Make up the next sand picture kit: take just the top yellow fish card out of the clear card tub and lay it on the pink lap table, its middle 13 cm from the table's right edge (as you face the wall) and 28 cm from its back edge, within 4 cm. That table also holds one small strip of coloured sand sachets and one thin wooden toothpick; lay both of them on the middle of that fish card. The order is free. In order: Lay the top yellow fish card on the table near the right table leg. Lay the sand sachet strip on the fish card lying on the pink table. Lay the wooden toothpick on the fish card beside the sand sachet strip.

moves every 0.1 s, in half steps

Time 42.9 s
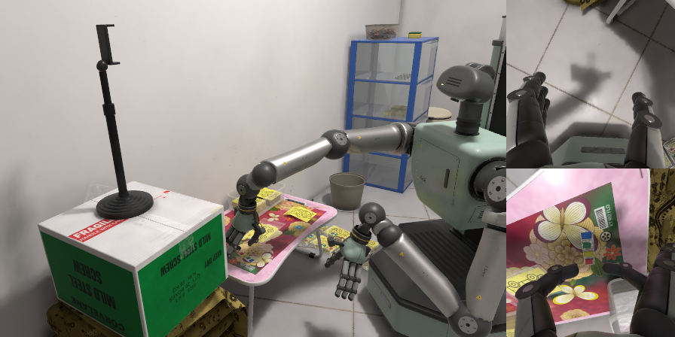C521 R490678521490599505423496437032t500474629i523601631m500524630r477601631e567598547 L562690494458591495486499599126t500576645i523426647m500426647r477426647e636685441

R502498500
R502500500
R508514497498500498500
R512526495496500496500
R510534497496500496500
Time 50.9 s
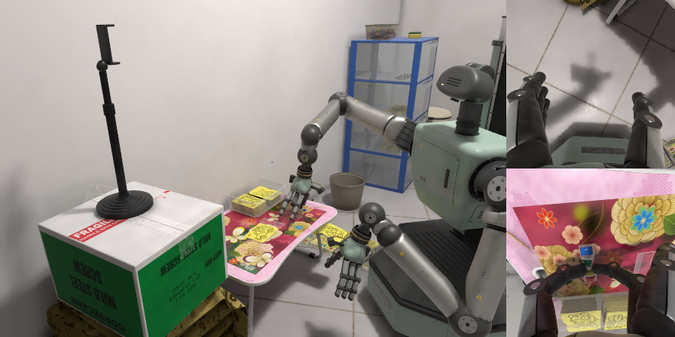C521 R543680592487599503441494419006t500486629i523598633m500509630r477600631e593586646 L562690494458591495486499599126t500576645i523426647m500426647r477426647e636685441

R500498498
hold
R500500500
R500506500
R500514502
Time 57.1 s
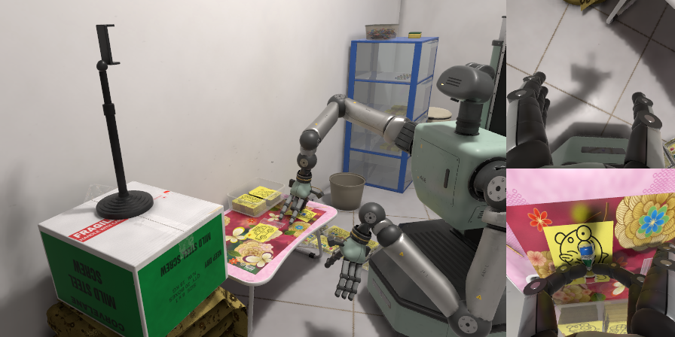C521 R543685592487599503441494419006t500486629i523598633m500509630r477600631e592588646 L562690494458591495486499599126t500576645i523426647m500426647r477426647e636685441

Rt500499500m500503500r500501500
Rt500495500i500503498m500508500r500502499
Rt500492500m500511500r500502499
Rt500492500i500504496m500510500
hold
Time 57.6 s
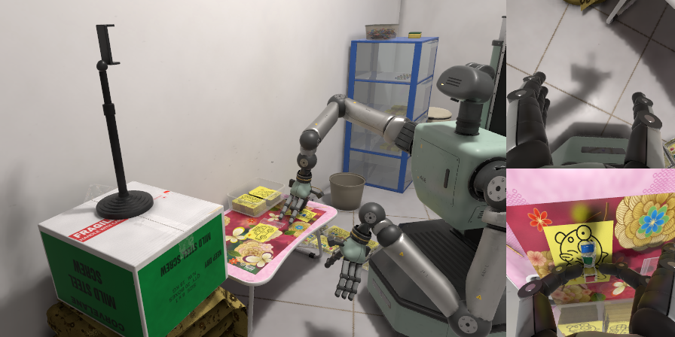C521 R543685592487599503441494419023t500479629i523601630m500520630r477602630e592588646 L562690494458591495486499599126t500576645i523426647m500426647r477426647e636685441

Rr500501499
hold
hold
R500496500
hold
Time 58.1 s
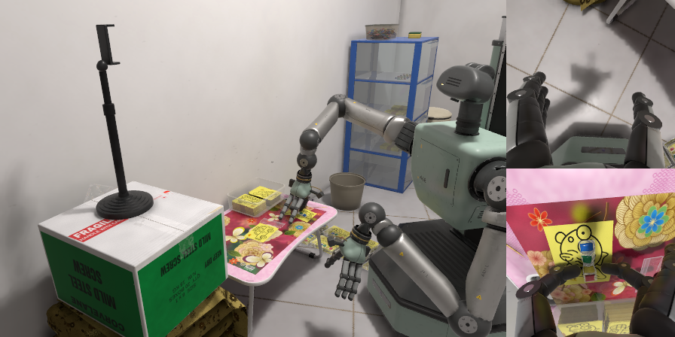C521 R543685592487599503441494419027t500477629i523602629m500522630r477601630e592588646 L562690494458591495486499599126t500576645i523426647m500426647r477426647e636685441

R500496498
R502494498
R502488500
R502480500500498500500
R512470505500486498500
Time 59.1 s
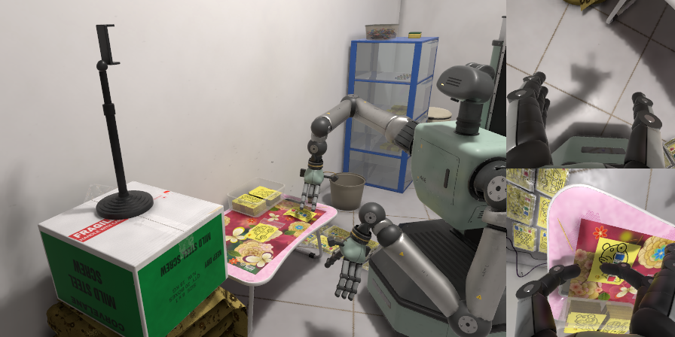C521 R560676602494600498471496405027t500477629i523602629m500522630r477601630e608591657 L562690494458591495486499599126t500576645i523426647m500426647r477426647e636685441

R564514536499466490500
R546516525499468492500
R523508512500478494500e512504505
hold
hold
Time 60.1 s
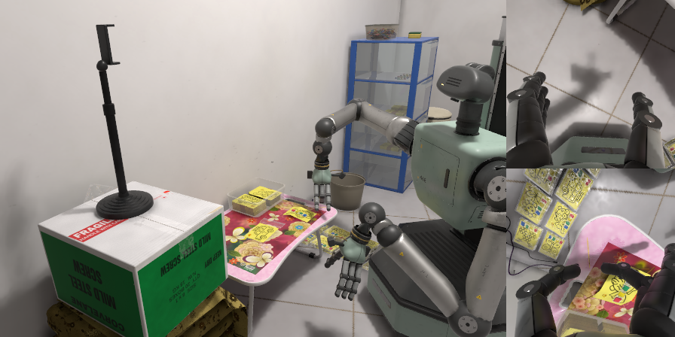C521 R568679607500600497490497401027t500477629i523602629m500522630r477601630e616596661 L562690494458591495486499599126t500576645i523426647m500426647r477426647e636685441

R506512502t500504500m500498500
R510526505500498500500t500506500m500495500
R508532503500496500500
R502528500500496502500m500495500
R502516500t500502499i500499502m500495498r500500499
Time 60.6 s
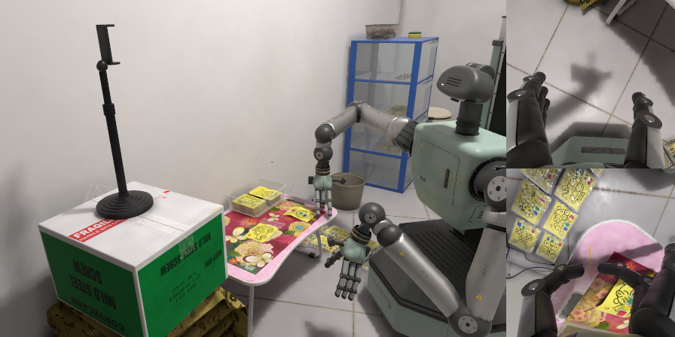C521 R569686607500600497492497400017t500482629i523603629m500516630r477601630e617598662 L562690494458591495486499599126t500576645i523426647m500426647r477426647e636685441

R502504500t500498500i500500501m500499500r500501499
Rt500499500m500499500
Rt500504498i500498502m500492497r500501499
Rt500501501i500501499m500500501r500503497
R500500500m500502501r500504497
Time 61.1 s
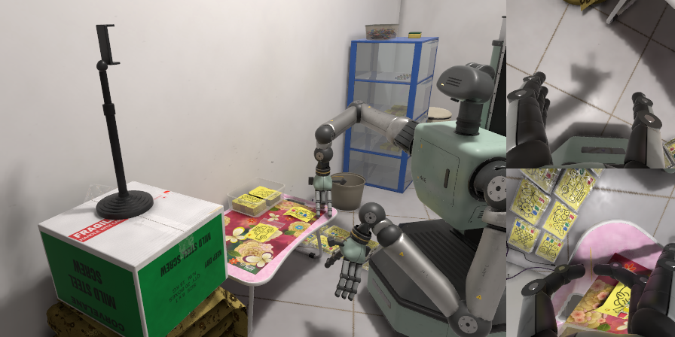C521 R570686607499600497492496400011t500483628i523602630m500512629r477599632e617599662 L562690494458591495486499599126t500576645i523426647m500426647r477426647e636685441

R500504500t500499501
R502506498r500503497
R502506498r500501499
R500506500
R500496500
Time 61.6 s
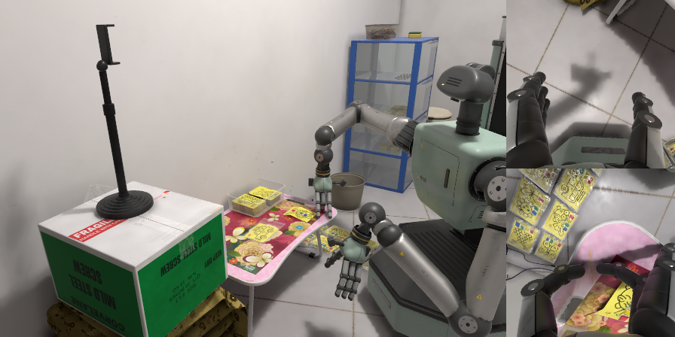C521 R570688607499600497492497400015t500483628i523601631m500515630r477603629e617599662 L562690494458591495486499599126t500576645i523426647m500426647r477426647e636685441

hold
hold
hold
hold
hold
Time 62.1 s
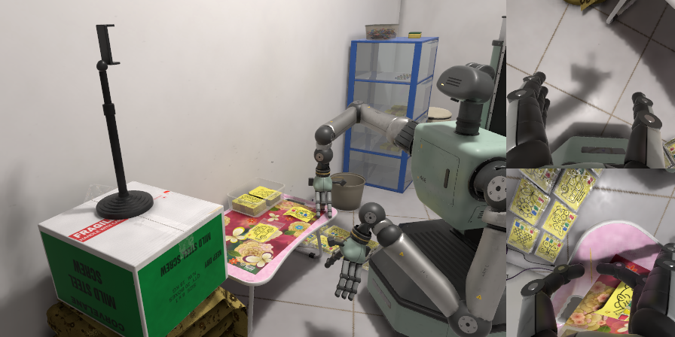C521 R570687607499600497492496400015t500482629i523601631m500516630r477603629e617599662 L562690494458591495486499599126t500576645i523426647m500426647r477426647e636685441

hold
R500500500
hold
hold
hold
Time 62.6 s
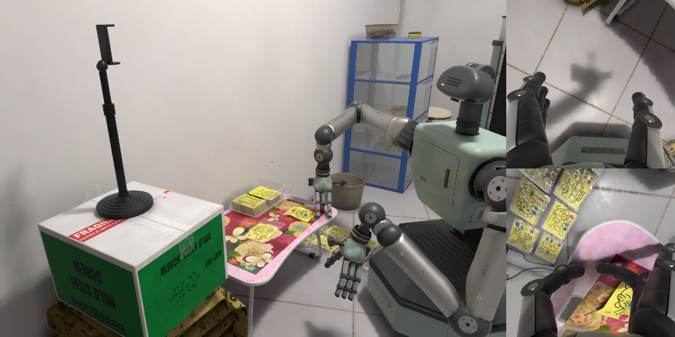C521 R569687607499600497492497400015t500483629i523601631m500516630r477603629e617599662 L562690494458591495486499599126t500576645i523426647m500426647r477426647e636685441

hold
hold
Rt500502500m500498500
Rt500505500m500495500
hold
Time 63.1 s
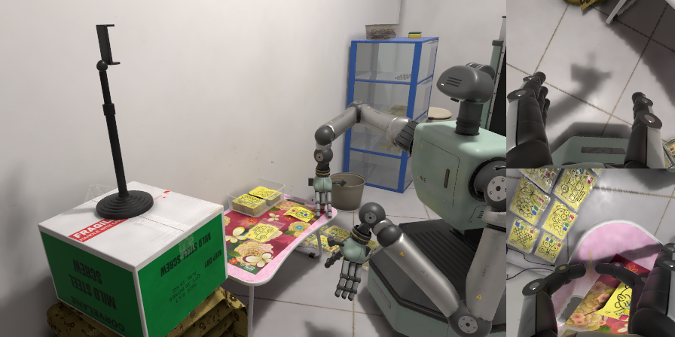C521 R569687607499600497492497400010t500485628i523601631m500513630r477603629e617599662 L562690494458591495486499599126t500576645i523426647m500426647r477426647e636685441

Rm500495500
Rt500503500m500495500
Rt500503500m500495500
Rt500503500m500495500
Rt500504500m500496500
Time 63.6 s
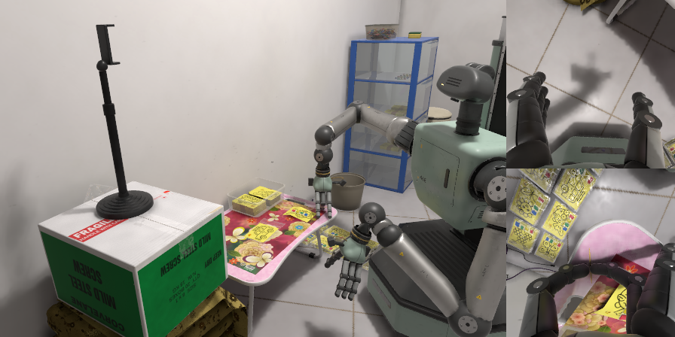C521 R569687607499600497492497400000t500489628i523601631m500506630r477603629e617599662 L562690494458591495486499599126t500576645i523426647m500426647r477426647e636685441

hold
Rt500504500
Rt500499500
Rt500501499i500500499m500495498r500497502
Rt500502498i500496503m500494496r500494505
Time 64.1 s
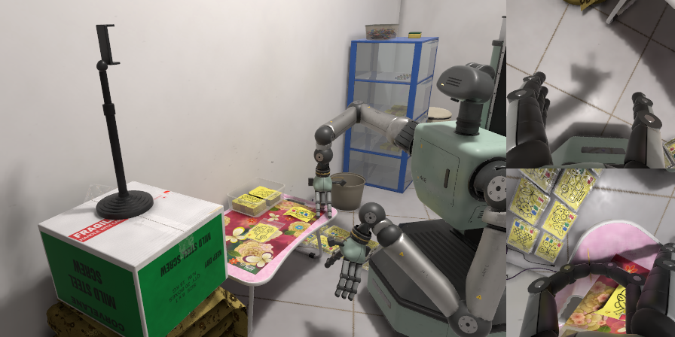C521 R569687607499600496492496400000t500491629i523600632m500505631r477601630e617599662 L562690494458591495486499599126t500576645i523426647m500426647r477426647e636685441

R500496500i500494505m500494497r500494505
R502492500i500495504r500494505
R502488500i500497502r500494505
R500484498i500498501r500493505
R500480498i500499500r500493504
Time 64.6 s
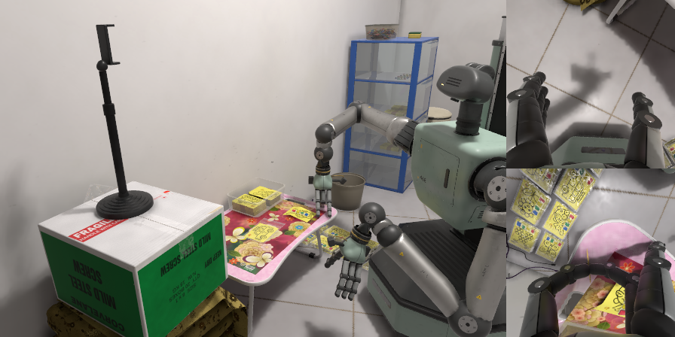C521 R569685607499600496492496400000t500491628i523589640m500504630r477592638e617599662 L562690494458591495486499599126t500576645i523426647m500426647r477426647e636685441

R500476500r500495503
R502474500r500495503
Rr500494503
R500494500
R500498500
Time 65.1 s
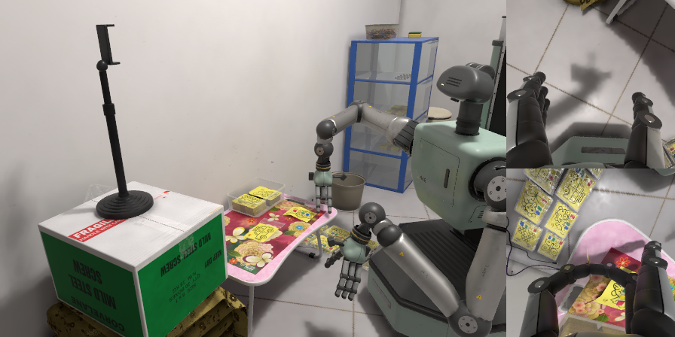C521 R570681607499600496492496400000t500491628i523587642m500504630r477583642e618598662 L562690494458591495486499599126t500576645i523426647m500426647r477426647e636685441

hold
hold
hold
hold
hold
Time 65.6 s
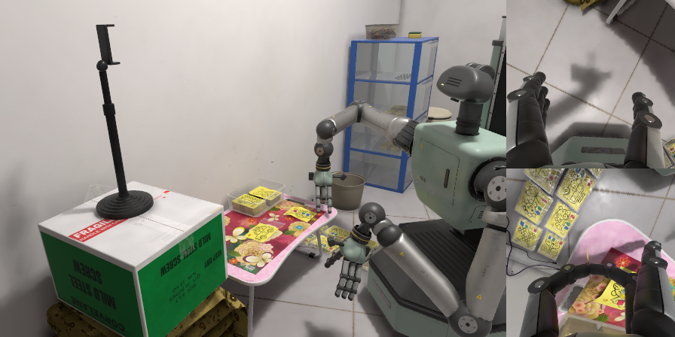C521 R570681607499600496492496400000t500491628i523587642m500504630r477582643e618598662 L562690494458591495486499599126t500576645i523426647m500426647r477426647e636685441

hold
hold
hold
R483486489500514504500
R461474477497530508500
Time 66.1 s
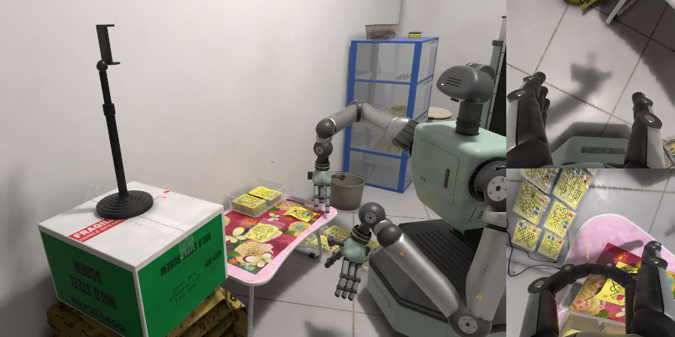C521 R567679606497600496485496401000t500491628i523586642m500504630r477582643e617597662 L562690494458591495486499599126t500576645i523426647m500426647r477426647e636685441

R438476464495536510500
R419488452495536510500e436452464
R413502450495534510500e429454455
R417512452495536510500
R438520464495536510500
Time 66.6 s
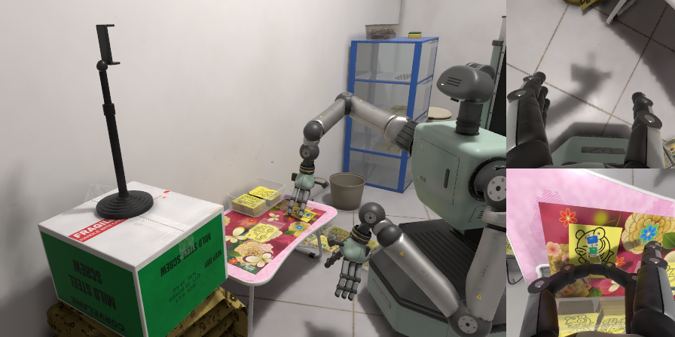C521 R547679594488599495456490411000t500491628i523586642m500504630r477582643e601587652 L562690494458591494486499599126t500576645i523426647m500426647r477426647e636685441

R458522473495534510500
R481518487497520508500e486518495
R494514498e496520502
R502510500e500516504
R502506500e500508502
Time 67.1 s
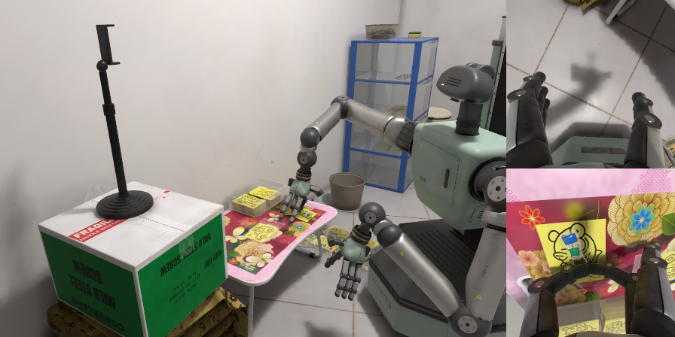C521 R541684591483598495443486419000t500491628i523586642m500504630r477582643e596590650 L562690494458591495486499599126t500576645i523426647m500426647r477426647e636685441

hold
hold
hold
hold
hold
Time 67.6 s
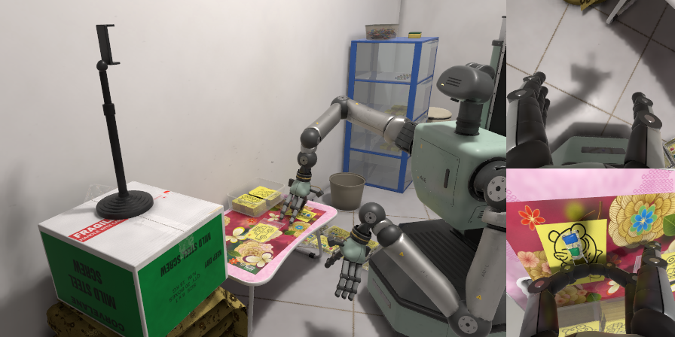C521 R541684591483598495443486419000t500491628i523586642m500504630r477582643e596590650 L562690494458591495486499599126t500576645i523426647m500426647r477426647e636685441

hold
hold
hold
hold
hold
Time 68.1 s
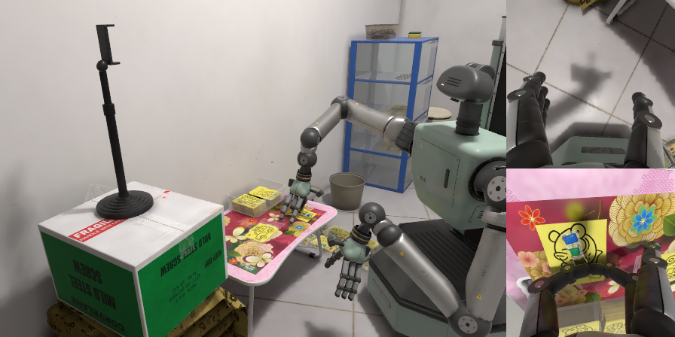C521 R541684591483598495443486419000t500491628i523586642m500504630r477582643e596590650 L562690494458591495486499599126t500576645i523426647m500426647r477426647e636685441

hold
hold
hold
hold
hold
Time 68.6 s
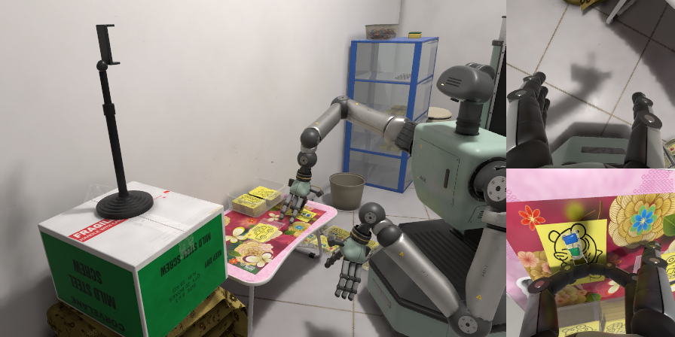C521 R541684591483598495443486419000t500491628i523586642m500504630r477582643e596590650 L562690494458591495486499599126t500576645i523426647m500426647r477426647e636685441

hold
hold
hold
hold
hold
hold
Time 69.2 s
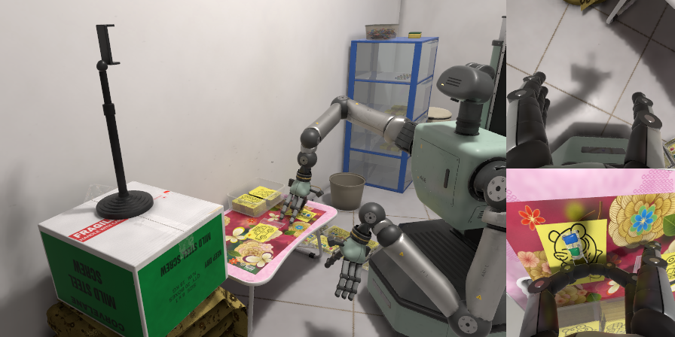C521 R541684591483598495443486419000t500491628i523586642m500504630r477582643e596590650 L562690494458591495486499599126t500576645i523426647m500426647r477426647e636685441

hold
hold
hold
hold
hold
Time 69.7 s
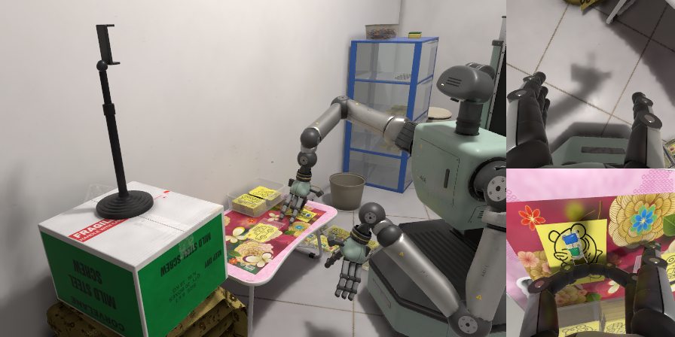C521 R541684591483598495443486419000t500491628i523586642m500504630r477582643e596590650 L562690494458591495486499599126t500576645i523426647m500426647r477426647e636685441

hold
hold
hold
hold
hold
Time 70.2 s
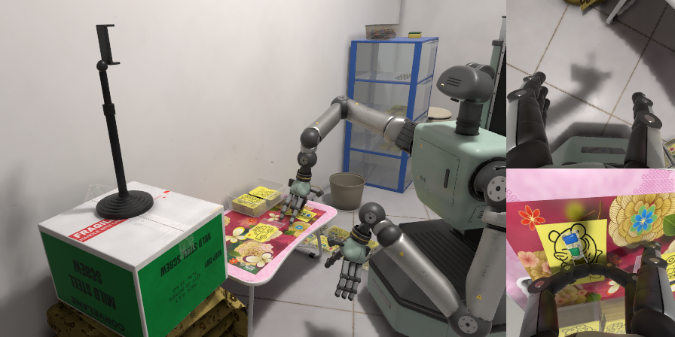C521 R541684591483598495443486419000t500491628i523586642m500504630r477582643e596590650 L562690494458591495486499599126t500576645i523426647m500426647r477426647e636685441

hold
hold
hold
hold
hold
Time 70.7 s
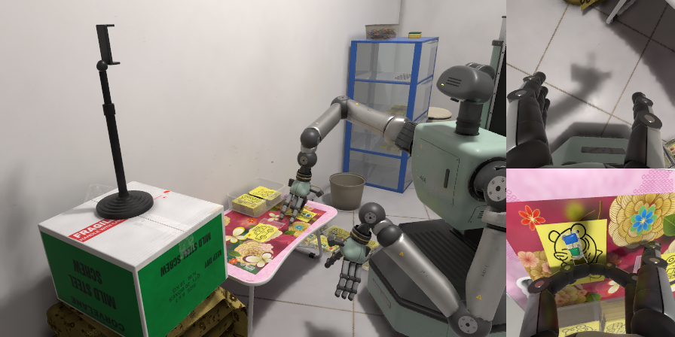C521 R541684591483598495443486419000t500491628i523586642m500504630r477582643e596590650 L562690494458591495486499599126t500576645i523426647m500426647r477426647e636685441

hold
hold
hold
R498498498502500498500t500502499i500506496m500497498r500502499
R498496496504500496500t500498500i500507495m500503499r500509495
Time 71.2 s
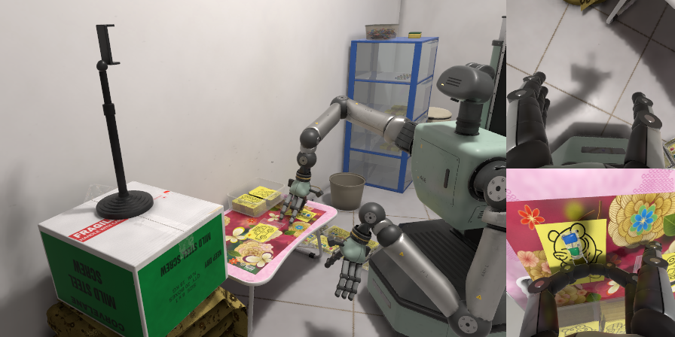C521 R541684591484599496443487419000t500491628i523588641m500504630r477583642e596590649 L562690494458591495486499599126t500576645i523426647m500426647r477426647e636685441

R498496494506500496500t500493501i500513490m500510500r500516490
R496498494506500496500t500492501i500510492m500512501
R496498496m500510501r500511492
R496496496t500496500i500505496r500507494
R498492498m500502500
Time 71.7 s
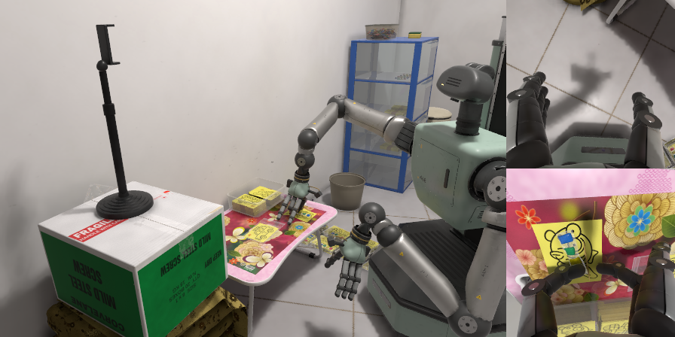C521 R540684590486599499443491419014t500483629i523594636m500515631r477600631e592588646 L562690494458591495486499599126t500576645i523426647m500426647r477426647e636685441

R500490498
R502482498i500504497
R500472500i500504497
R494452506498500494500i500504497
R487432509499500488500i500504496
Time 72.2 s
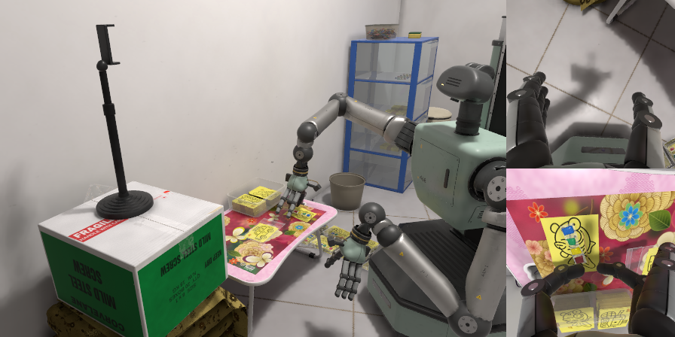C521 R539675590489599498443492419016t500482629i523599633m500516631r477602629e593586646 L562690494458591495486499599126t500576645i523426647m500426647r477426647e636685441

R485424509499500484500i500504496e493462482
R487430507497500486500e493456478
R492456503499500492500
hold
hold
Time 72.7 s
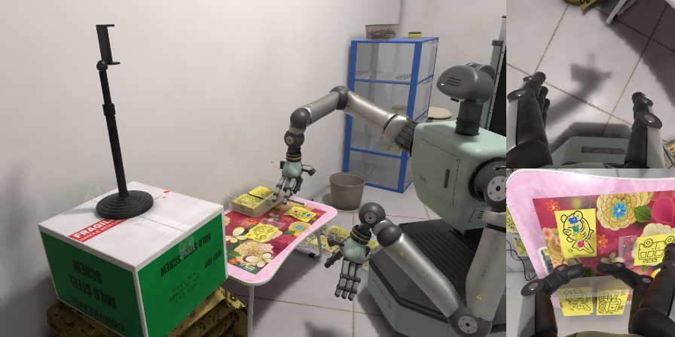C521 R537664592497600497442496419016t500482629i523602629m500516631r477602629e592579642 L562690494458591495486499599126t500576645i523426647m500426647r477426647e636685441

hold
R502498500
hold
hold
hold
hold
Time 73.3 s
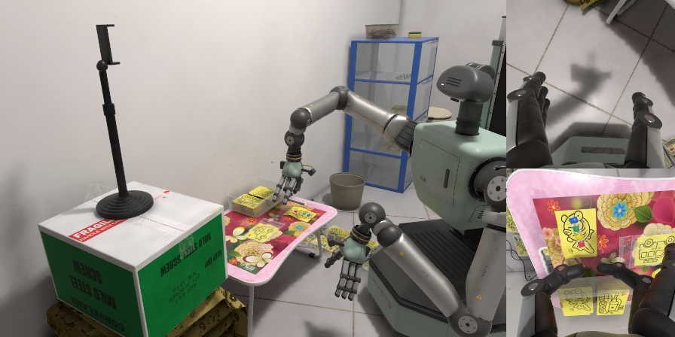C521 R537664592497600497442496419016t500482629i523602629m500516631r477602629e592579642 L562690494458591495486499599126t500576645i523426647m500426647r477426647e636685441

hold
hold
hold
hold
hold
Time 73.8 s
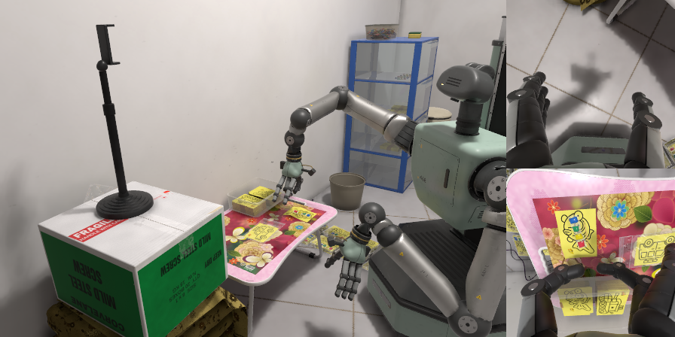C521 R537664592497600497442496419016t500482629i523602629m500516631r477602629e592579642 L562690494458591495486499599126t500576645i523426647m500426647r477426647e636685441

hold
hold
hold
hold
hold
hold
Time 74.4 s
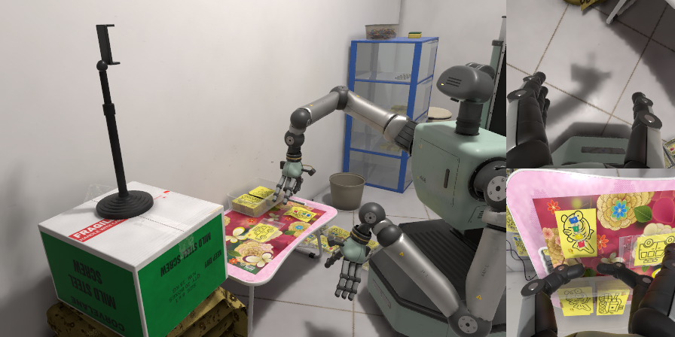C521 R537664592497600497442496419016t500482629i523602629m500516631r477602629e592579642 L562690494458591495486499599126t500576645i523426647m500426647r477426647e636685441

hold
hold
hold
hold
hold
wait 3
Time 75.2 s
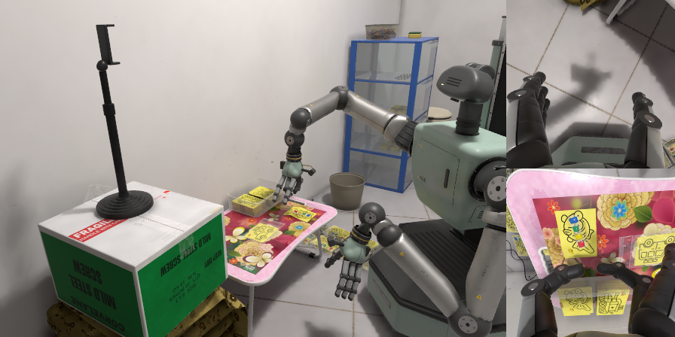C521 R537664592497600497442496419016t500482629i523602629m500516631r477602629e592579642 L562690494458591495486499599126t500576645i523426647m500426647r477426647e636685441

hold
hold
hold
hold
hold
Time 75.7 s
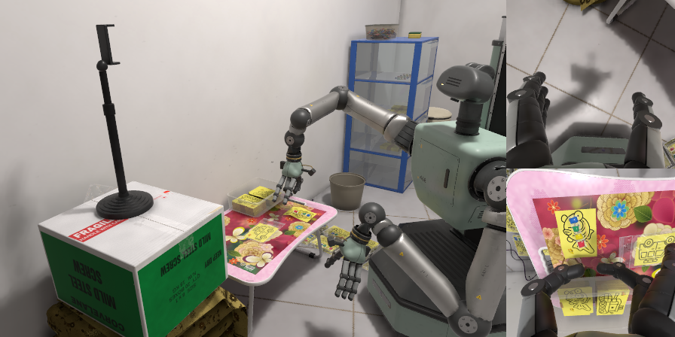C521 R537664592497600497442496419016t500482629i523602629m500516631r477602629e592579642 L562690494458591495486499599126t500576645i523426647m500426647r477426647e636685441

hold
hold
hold
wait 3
R500488500t500499500m500501500
R500478500t500495500m500505500e503480492
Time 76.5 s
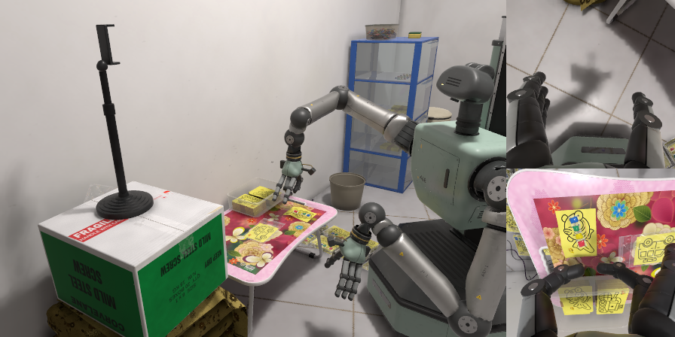C521 R537663592497600497442496419017t500482629i523602629m500516631r477602629e592578642 L562690494458591494486499599126t500576645i523426647m500426647r477426647e636685441

R500468500t500492500m500508500e505470490
R502462500t500489501m500511500e507472490
R502460500t500488501m500512500e507472490
R500460498t500488503m500512503e507468488
R500458498t500490504m500509504e507470488
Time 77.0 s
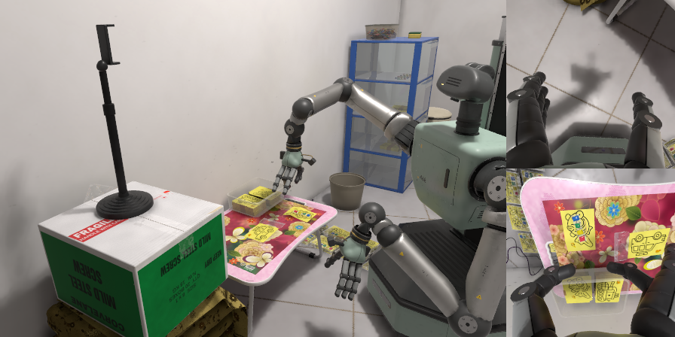C521 R537652592497600497442496418047t500468631i523602629m500532632r477602629e595570640 L562690494458591495486499599126t500576645i523426647m500426647r477426647e636685441

R500460500e505478490
R502468500m500502502e505482492
R502476500e505484492
hold
hold
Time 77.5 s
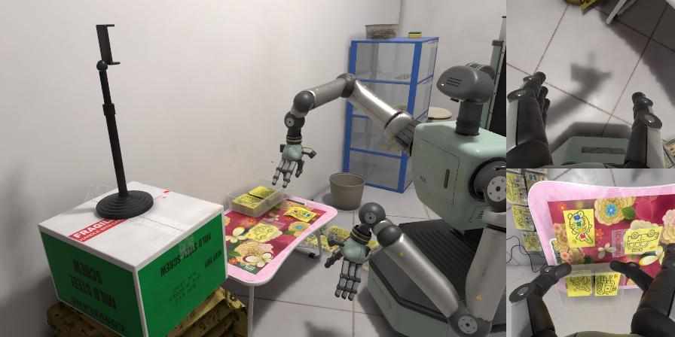C521 R537647592497600497442496418055t500463634i523602629m500535635r477602629e597566639 L562690494458591495486499599126t500576645i523426647m500426647r477426647e636685441

R500498498
hold
hold
R502498500
hold
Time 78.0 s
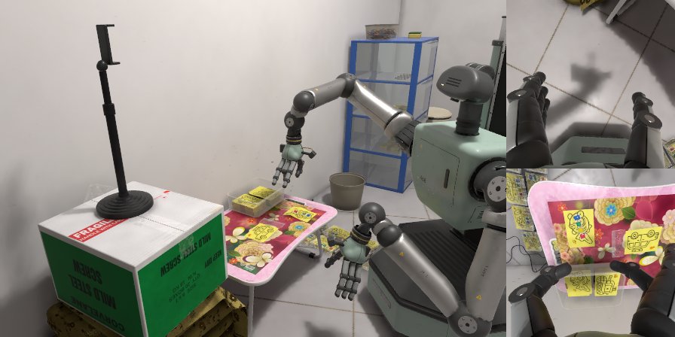C521 R537647592497600497442496418055t500463634i523602629m500535635r477602629e597565639 L562690494458591495486499599126t500576645i523426647m500426647r477426647e636685441

R502498500
hold
hold
hold
hold
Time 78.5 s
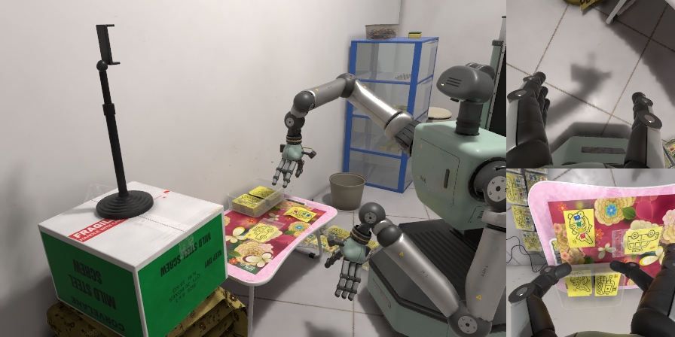C521 R537647592497600497442496418055t500463634i523602629m500535635r477602629e597566639 L562690494458591495486499599126t500576645i523426647m500426647r477426647e636685441

hold
hold
hold
hold
hold
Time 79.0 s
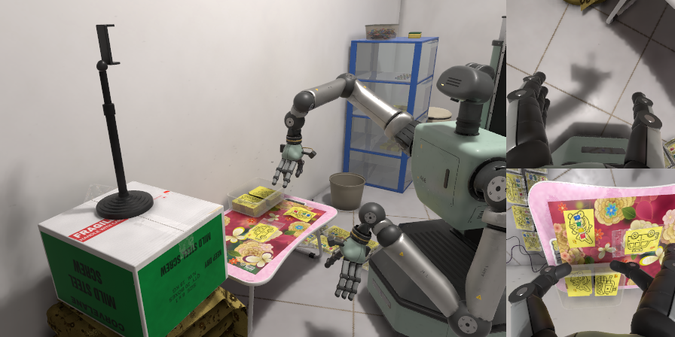C521 R537647592497600497442496418055t500463634i523602629m500535635r477602629e597566639 L562690494458591495486499599126t500576645i523426647m500426647r477426647e636685441

hold
hold
hold
hold
hold
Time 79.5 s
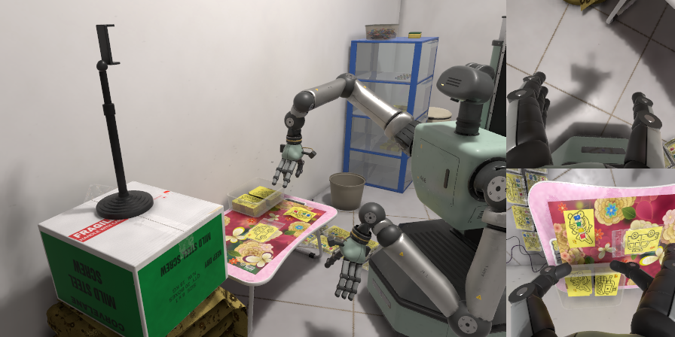C521 R537647592497600497442496418055t500463634i523602629m500535635r477602629e597566639 L562690494458591495486499599126t500576645i523426647m500426647r477426647e636685441

hold
hold
hold
hold
hold
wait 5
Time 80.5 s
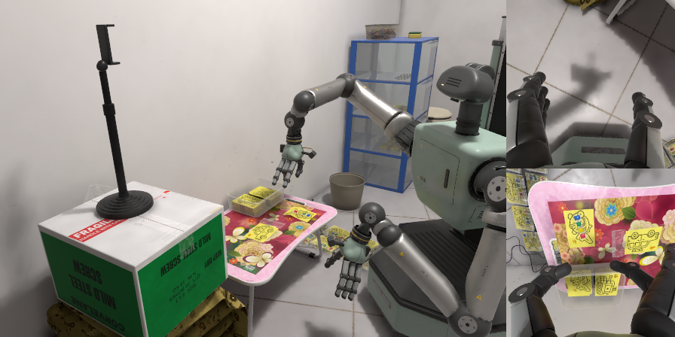C521 R537647592497600497442496418055t500463634i523602629m500535635r477602629e597566639 L562690494458591495486499599126t500576645i523426647m500426647r477426647e636685441

hold
hold
hold
hold
hold
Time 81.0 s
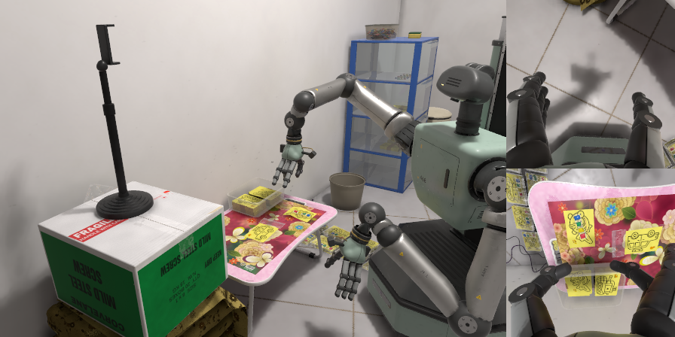C521 R537647592497600497442496418055t500463634i523602629m500535635r477602629e597566639 L562690494458591495486499599126t500576645i523426647m500426647r477426647e636685441

hold
hold
hold
hold
hold
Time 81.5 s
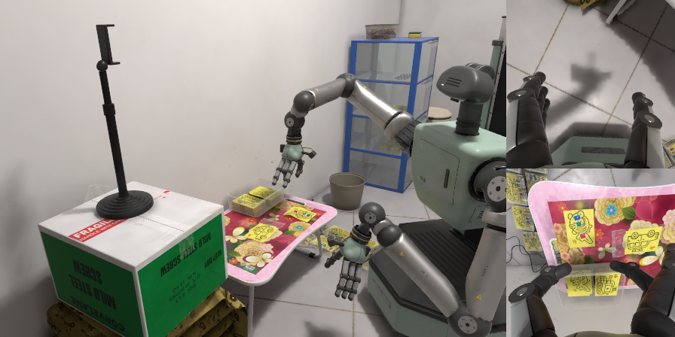C521 R537647592497600497442496418055t500463634i523602629m500535635r477602629e597566639 L562690494458591495486499599126t500576645i523426647m500426647r477426647e636685441

hold
hold
hold
hold
hold
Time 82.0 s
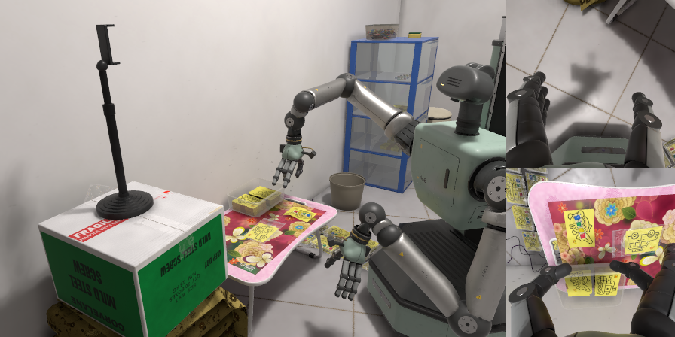C521 R537647592497600497442496418055t500463634i523602629m500535635r477602629e597566639 L562690494458591495486499599126t500576645i523426647m500426647r477426647e636685441

hold
hold
hold
hold
hold
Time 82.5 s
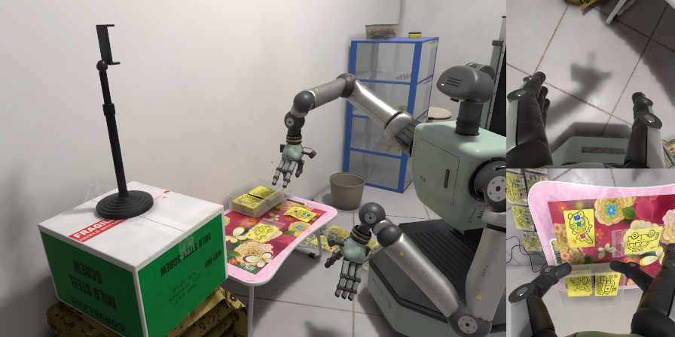C521 R537647592497600497442496418055t500463634i523602629m500535635r477602629e597566639 L562690494458591495486499599126t500576645i523426647m500426647r477426647e636685441

hold
hold
hold
hold
hold
hold
